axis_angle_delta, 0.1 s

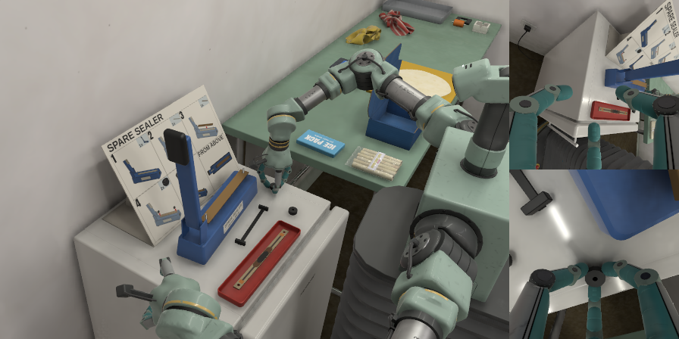R 528 -234 15, 0 0 -100, 53 -85 0, 22, tips 0 -17 147, 17 10 146, -17 10 146. L 472 408 222, 53 -54 -65, 50 -42 76, 63, tips 0 40 146, 34 -20 147, -34 -20 147. Base. Camera 102 903 968, 32 -74 -59, -90 -44 6

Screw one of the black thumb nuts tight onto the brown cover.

right position: 0.0 0.0 1.0; rotation: 0.54 -0.83 0.14 0.1; gripper: 0.7; thumb: 0.0 0.5 -0.2; index: -0.6 -0.4 -0.3; middle: 0.7 -0.4 -0.3
left position: 0.0 0.0 0.0; rotation: 0.65 -0.76 0.03 0.1; gripper: 6.4; thumb: 0.0 0.0 0.0; index: 0.0 0.0 0.0; middle: 0.0 0.0 0.0
base: 0.0 0.0 0.0
